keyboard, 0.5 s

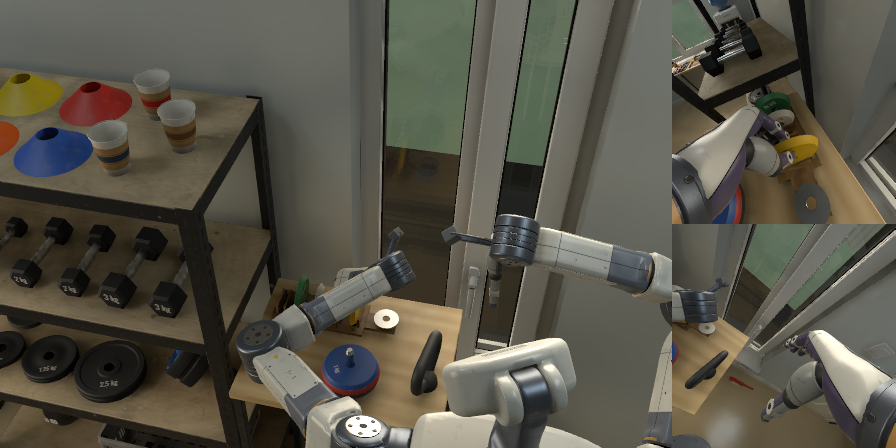R 273 1018 976, 0 100 0, 24 0 97, 96, tips 15 -12 123, 21 106 124, 4 106 125, -13 107 122, -28 104 102. L 14 1310 1215, 9 94 33, 96 0 -27, 6, tips 16 -34 124, 21 -54 126, 4 -55 125, -12 -55 121, -28 -53 109. Base. Camera 1408, -2 67 74, 100 3 0

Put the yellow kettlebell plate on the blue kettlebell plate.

L> a1 r34 x6
